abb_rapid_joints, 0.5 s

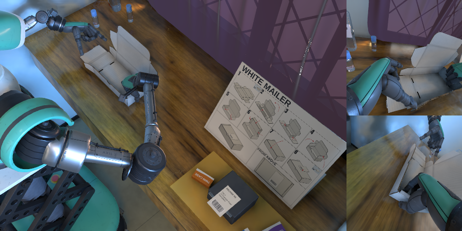R joints 62 46 -70 101 86 -56 -43, 467 -71 18, 5 -1 -100, 7 100 -1, 7, tips 11 28 125, 17 54 124, 6 46 66, -10 43 55, -22 41 52. L joints 7 43 -1 109 83 -53 19, 496 196 89, -4 -79 -61, -100 4 1, 72, tips 15 12 123, 15 -105 124, 6 -44 75, -10 -40 66, -21 -39 59. Torso joints 209. Base. Camera -26 -786 1185, 39 39 -84, 70 -71 0
T_ROB_R: MoveAbsJ [61.9,45.9,-70.0,100.8,85.7,-56.3,-43.4], vmax, fine, tool0;
T_ROB_R: g_MoveTo 7.3;
T_ROB_R: Set_thumb [10.8,27.7,125.0];
T_ROB_R: Set_index [16.6,53.8,123.5];
T_ROB_R: Set_middle [6.4,46.1,66.0];
T_ROB_R: Set_ring [-9.7,42.6,55.0];
T_ROB_R: Set_little [-22.0,41.2,51.8];
T_ROB_L: MoveAbsJ [7.1,42.6,-0.9,108.6,83.0,-52.9,19.4], vmax, fine, tool0;
T_ROB_L: g_MoveTo 71.6;
T_ROB_L: Set_thumb [14.7,12.3,123.0];
T_ROB_L: Set_index [15.0,-105.1,123.9];
T_ROB_L: Set_middle [6.0,-43.6,74.8];
T_ROB_L: Set_ring [-9.6,-40.4,65.9];
T_ROB_L: Set_little [-21.1,-39.2,59.3];
Set_torso [209.3];
Set_base [0.0,0.0,0.0];

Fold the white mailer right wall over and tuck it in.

T_ROB_R: MoveAbsJ [61.6,45.8,-70.0,100.2,86.3,-56.2,-44.1], vmax, fine, tool0;
T_ROB_R: g_MoveTo 0.0;
T_ROB_R: Set_thumb [12.2,39.8,122.0];
T_ROB_R: Set_index [16.5,53.7,123.6];
T_ROB_R: Set_middle [6.3,45.2,64.6];
T_ROB_R: Set_ring [-10.2,43.0,56.8];
T_ROB_R: Set_little [-21.5,41.2,51.8];
T_ROB_L: MoveAbsJ [7.3,42.6,-0.9,108.5,83.0,-53.0,19.3], vmax, fine, tool0;
T_ROB_L: g_MoveTo 96.0;
T_ROB_L: Set_thumb [15.0,37.0,106.5];
T_ROB_L: Set_index [20.6,-129.6,106.9];
T_ROB_L: Set_middle [4.4,-125.7,109.9];
T_ROB_L: Set_ring [-11.7,-125.0,107.9];
T_ROB_L: Set_little [-30.3,-120.0,89.1];
